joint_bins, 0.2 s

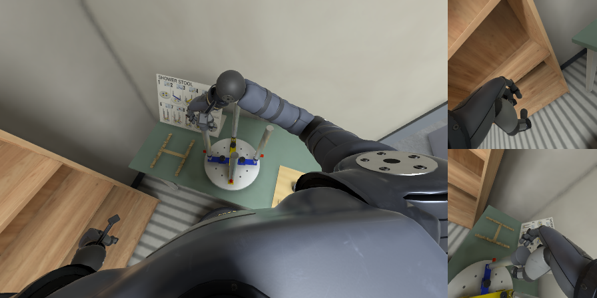R joints 42 32 -46 124 44 -87 24, 462 -63 376, 0 0 -100, 77 64 0, 56, tips 15 11 124, 24 82 125, 7 82 125, -10 40 65, -21 39 58. L joints -49 32 7 124 -11 -61 78, 240 416 134, 0 0 -100, -64 -77 0, 14, tips 17 -27 106, 17 -67 108, 6 -44 74, -10 -40 66, -21 -39 60. Torso joints 847. Base. Head -20 62. Camera 110 -22 822, 44 -16 -88, -34 -94 0

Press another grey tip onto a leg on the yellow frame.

137 133 139 137 145 114 132 149 128 128 128 128 128 128 128 128 128 128 128 128 128 128 129 128 128 128 129 127 128 128 36 128 128 128 128 128 128 128 128 128 128 128 128 128 128 128 128 128 128 128 128 128
